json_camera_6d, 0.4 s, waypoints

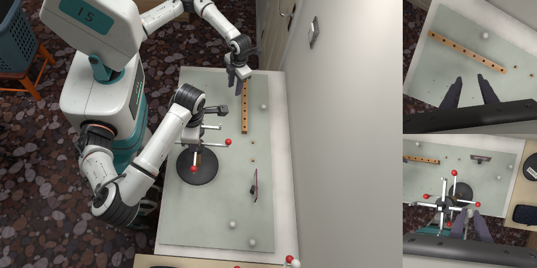R -24 31 976, 1 45 89, -8 89 -45, 23. L 146 -200 1355, 0 50 87, 51 74 -43, 44. Base. Camera 1235, 0 -50 -87
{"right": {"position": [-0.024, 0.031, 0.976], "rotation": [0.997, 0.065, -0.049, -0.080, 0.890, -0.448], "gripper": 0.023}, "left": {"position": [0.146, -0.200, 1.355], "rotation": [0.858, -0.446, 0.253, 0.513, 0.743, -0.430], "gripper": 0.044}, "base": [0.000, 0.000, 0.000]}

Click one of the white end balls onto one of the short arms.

{"right": {"position": [-0.025, 0.046, 0.990], "rotation": [0.997, 0.061, -0.044, -0.073, 0.933, -0.352], "gripper": 0.001}, "left": {"position": [0.146, -0.199, 1.354], "rotation": [0.858, -0.446, 0.253, 0.513, 0.743, -0.429], "gripper": 0.044}, "base": [0.000, 0.000, 0.000]}
